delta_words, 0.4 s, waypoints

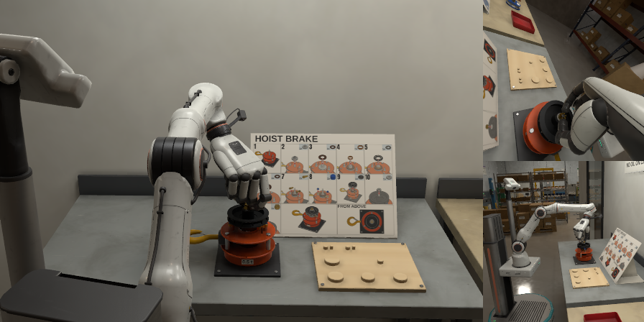R 11 672 1410, 0 100 0, 67 0 -74, 6, tips 22 48 155, 27 86 158, 9 64 89, -14 61 80, -31 59 73. Base. Camera 1648, 0 36 93, 100 0 0

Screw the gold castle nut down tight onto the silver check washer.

R down 1 away 1 tipaway 0 open 8t502495500i499506499m500499511r500498509l501498507
